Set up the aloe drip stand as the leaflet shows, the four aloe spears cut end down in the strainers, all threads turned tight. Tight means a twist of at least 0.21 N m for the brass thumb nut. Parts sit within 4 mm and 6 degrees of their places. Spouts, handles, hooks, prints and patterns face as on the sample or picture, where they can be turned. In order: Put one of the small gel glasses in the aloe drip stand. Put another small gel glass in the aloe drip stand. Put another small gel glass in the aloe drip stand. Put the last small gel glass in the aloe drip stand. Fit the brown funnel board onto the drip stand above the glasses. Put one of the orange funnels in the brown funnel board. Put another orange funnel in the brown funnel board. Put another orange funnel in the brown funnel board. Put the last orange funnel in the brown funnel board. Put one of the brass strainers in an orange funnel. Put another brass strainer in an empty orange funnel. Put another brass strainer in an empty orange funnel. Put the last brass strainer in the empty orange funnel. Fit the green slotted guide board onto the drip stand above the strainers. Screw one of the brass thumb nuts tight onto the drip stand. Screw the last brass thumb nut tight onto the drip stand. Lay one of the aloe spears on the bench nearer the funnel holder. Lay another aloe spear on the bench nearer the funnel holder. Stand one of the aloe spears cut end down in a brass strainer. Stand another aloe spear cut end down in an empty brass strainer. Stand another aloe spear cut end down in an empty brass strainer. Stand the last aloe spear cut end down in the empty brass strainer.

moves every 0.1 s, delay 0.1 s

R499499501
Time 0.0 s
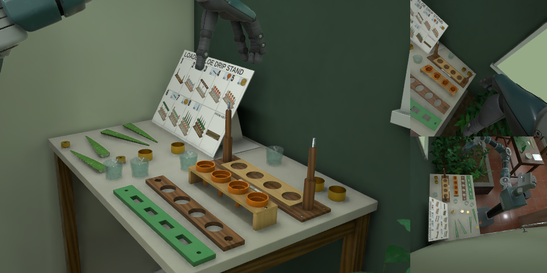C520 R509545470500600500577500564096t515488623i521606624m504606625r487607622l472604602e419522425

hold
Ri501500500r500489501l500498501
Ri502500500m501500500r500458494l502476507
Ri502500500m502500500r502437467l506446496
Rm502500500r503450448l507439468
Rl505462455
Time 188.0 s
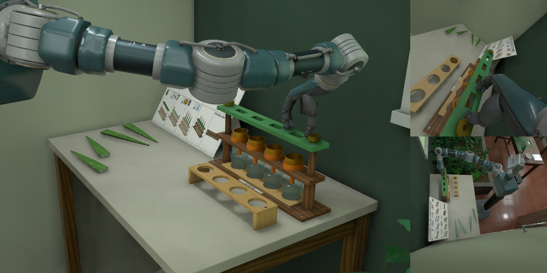C520 R558598526500600500446500584059t523513625i524588626m507587625r490540566l479539560e504550469

R504500483t490488499
Rt497486499
Rt501488499
Rt504492500
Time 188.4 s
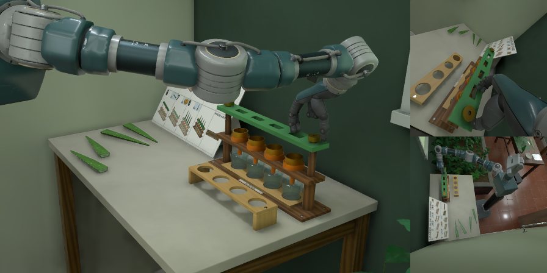C520 R562598521500600500446500584068t506504623i524588626m507587625r490540566l479539560e504550469

Rt506496500
Rt507501501
R498499500t506504501
R498499500t506505501
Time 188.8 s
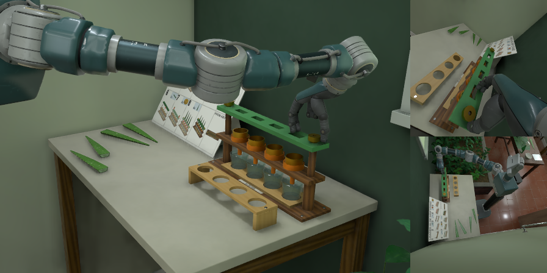C520 R562598521500600500446500584074t511498623i524588626m507587625r490540566l479539560e504550469

Rt505505501
Rt505505501
Rt505506501
Rt506507501
R495500499
R493500495t506508501
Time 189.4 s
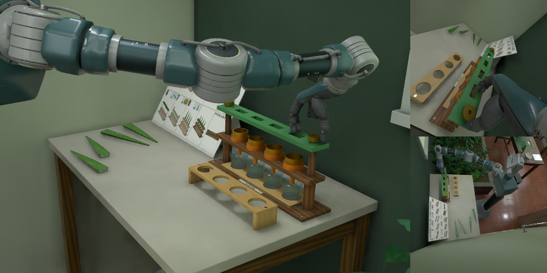C520 R562598521501600500445500584073t513500624i524588626m507587625r490540566l479539560e504549470

R489499492
R485499495t507509502
R483499500m500500501
R483499508t506511501
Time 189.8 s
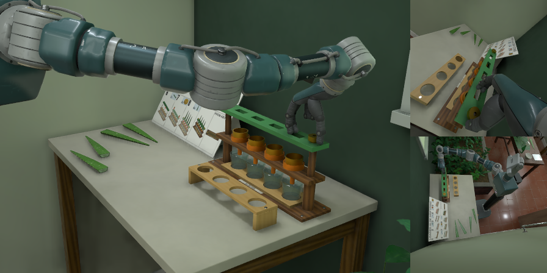C520 R559598518501600500445501584073t517499624i524588626m507587625r490540566l479539560e503551463

R486500514t502511500
R492500517t498510500
R498500517t495506500m500503500
R504500512t494500500
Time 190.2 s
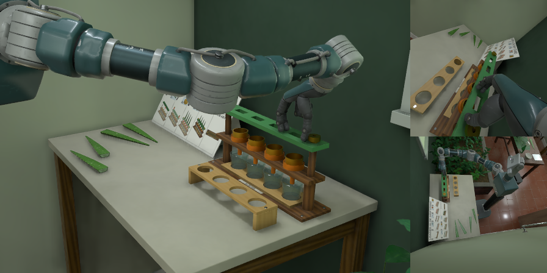C520 R555598524501600500446500584062t521510625i524588626m507586626r490540566l479539560e502552461

R507500506t496495500
R509500500m500502500
R510500495t498495499
R510500489t497494499
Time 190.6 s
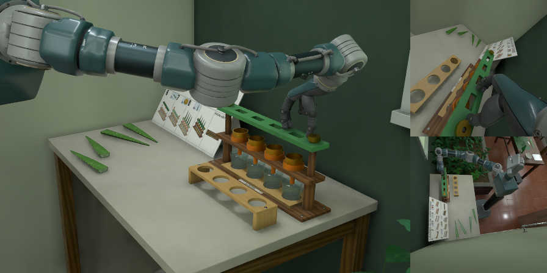C520 R558598527500600500445500584061t517512625i524588626m507588625r490540566l479539560e504551468

R507500484t498491499m500499500
R501500481t500487499
R495499482t503486500
R489499487t508488500
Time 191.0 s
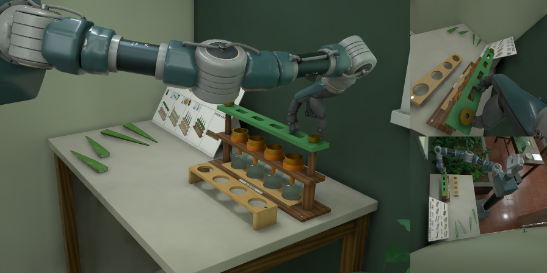C520 R562598522501600501445500583066t506507623i524588626m507588625r490540566l479539560e504550470

R485499495t512494500
R484499503t510500500m500499500e498501488
R486500509t506503500
R490499513t502505501
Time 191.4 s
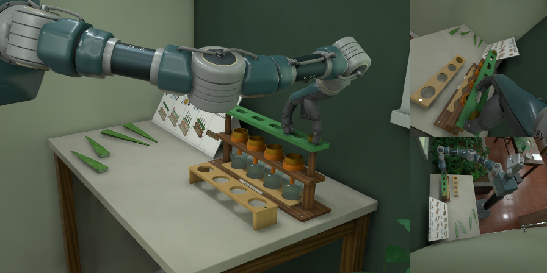C520 R557598519501600500446500584076t519496623i524588626m507587625r490540566l479539560e503551461

R494500515t499507501
R498500515t496509501
R502499513t495511501m500502501
Rt492511501
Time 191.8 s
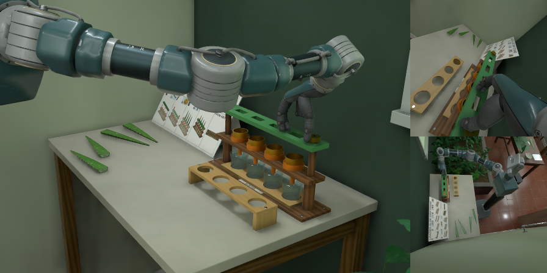C520 R555598524500600500446500584074t528498623i524588626m507586625r490540566l479539560e503552462

R500499506t488512501m499502501
Rt485514501m499503501
Rt483515501
R496499502t482511501i500497500m500497500
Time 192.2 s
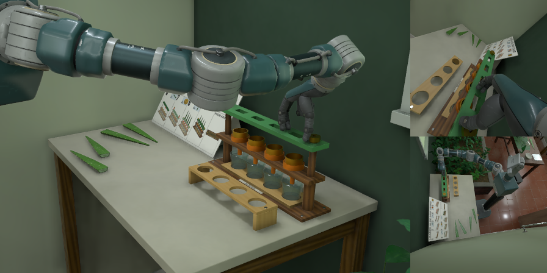C520 R556598524500600500447500585072t530500623i524588626m506587625r490540566l479539560e503552464

R488498492t484513501i500491500m500490500
R485497481t489512500i500489500m500488500
R495497474t499511500i500489500m500488500
R508497476t500510500i500495500m500494500
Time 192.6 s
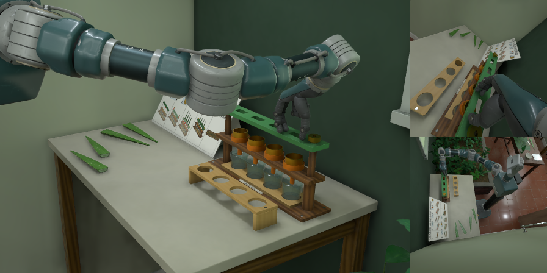C520 R552598521501600500446501584048t515515624i524578626m506577626r490540566l479539560e502552457

R516499484t500502500i500495500m500496500
R519499491t500503500
R519499497t500503499i499496499m500497499
R516499501t500510498i499494499m500494498r500500497l500500498
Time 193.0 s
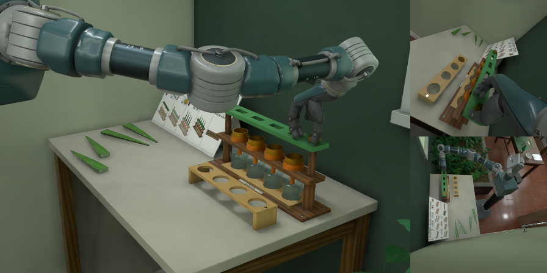C520 R560598513500600500446500584036t516521625i524572626m506571626r490540566l479539560e503551460

R507500502t499501500i500499500m500501500r499500500l500501500
R500501501i500502500r500500501l500500501
Rl500500501
hold
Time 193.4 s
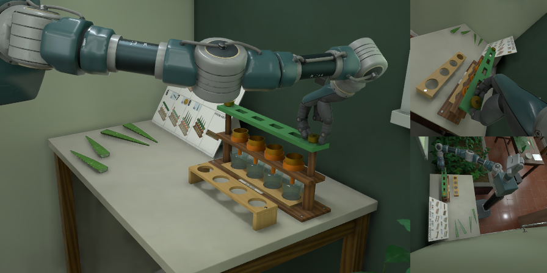C520 R564598514500600500446500584033t515522624i523571625m506571625r490540566l479539560e504549468

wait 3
R496499499
R496499498
hold
hold
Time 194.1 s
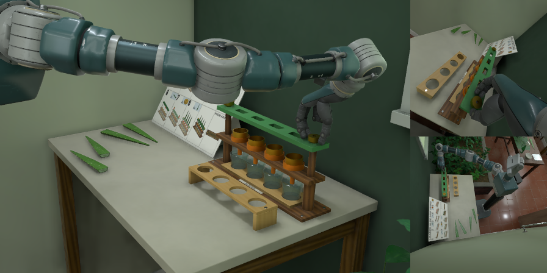C520 R564598513500600500445500584034t515522624i523572625m506572625r490540566l478539560e504549467

hold
R497499501t500505500i500498501m500496500
R497499501t500506500i500496501m500495500
R497499501500503500500i500496500m500495500
R497499501500507500500t500500499i500493500m500495500
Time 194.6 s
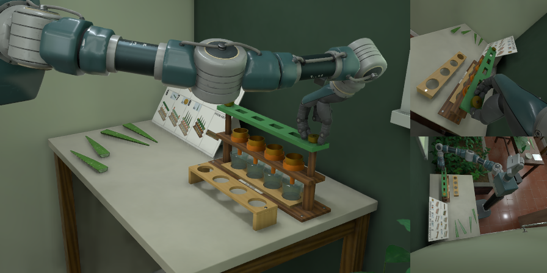C520 R564598513500600500446500584030t515524625i523570626m506569625r490540566l478539560e504549467

R497499500500511500500i500494500m500495500
R497499501500513500500i500494500m500495500
R497499500500514499500t501500500i500493499m500495499e496501479
R498499500500515499500t501507499i500496498m500497498r500500499
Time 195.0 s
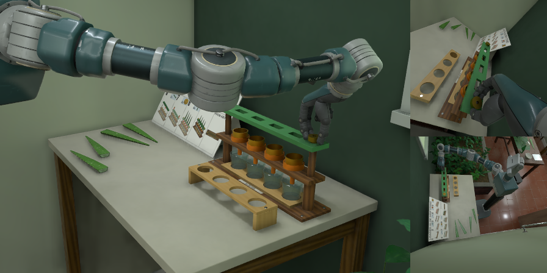C520 R564598514500600500461500592026t514522624i524563626m506563626r490540566l478539560e503551461

R498499499500515500500t502520495i499493497m500493496r500500497l501500498
R499499499501515500500t503531490i498489495m500488494
R499499500501514500500t504531489i498487495m499486493r500500497l501500497
R499499501500514499500i497486495m499485493r500500497
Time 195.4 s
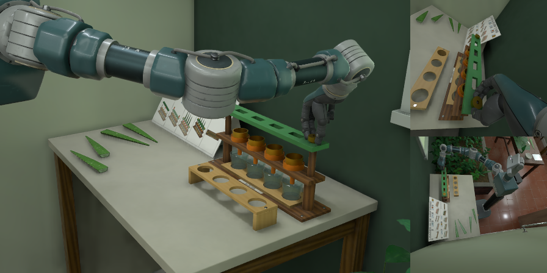C520 R564598514500600500480500598022t513525624i524561625m506563625r490540564l479539558e500551451

R499498501500515499500t506530490r500500497l501500497
R499498501500515500500r500500497
R499499500500514500500i498486495r500500497l500500498
R499499500500514499500t508530489l500500498
